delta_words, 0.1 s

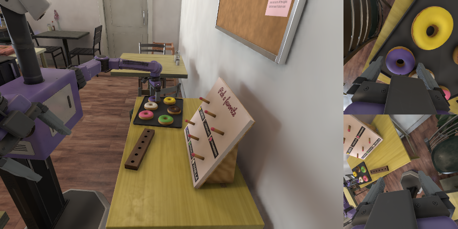R -239 286 320, 38 88 30, -24 40 -88, 94. L -88 611 1300, 0 100 0, 44 0 -90, 94. Camera 658, 3 50 87, 100 -5 0

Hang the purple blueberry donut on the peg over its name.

R right 0 tipaway 0 L down 7 near 1
